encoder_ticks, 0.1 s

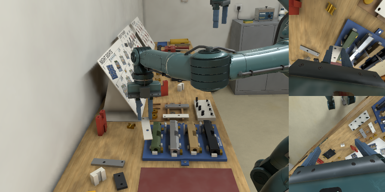R joints 130 33 -100 99 -55 98 -115, 399 -119 341, 0 0 -100, 0 100 0, 110. L joints 90 56 -96 86 -94 92 -21, 496 372 93, -7 14 -99, -78 -63 -4, 27. Torso joints 414. Base. Camera 66 1006 510, 51 -76 -41, -84 -54 -6
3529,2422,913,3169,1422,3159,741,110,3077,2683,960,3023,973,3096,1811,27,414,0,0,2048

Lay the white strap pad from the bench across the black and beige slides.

3531,2421,914,3165,1424,3162,739,110,3074,2716,967,3084,1060,3120,2129,0,412,0,0,2048
